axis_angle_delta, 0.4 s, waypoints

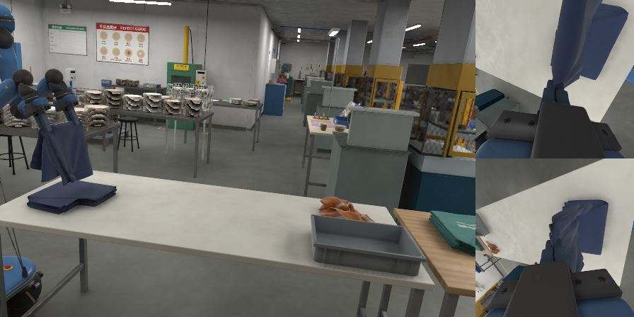R 565 -94 351, 44 0 -90, -90 0 -44, 7. L 564 96 351, 44 0 -90, -90 0 -44, 8. Base. Camera 1636 -1438 687, -18 95 -25, 98 21 8

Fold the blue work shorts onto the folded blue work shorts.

right position: 0.0 0.0 0.0; rotation: -0.63 -0.65 0.43 0.1; gripper: 0.6
left position: 0.0 0.0 0.1; rotation: -0.22 -0.50 0.84 0.1; gripper: 0.5
base: 0.0 0.0 0.0
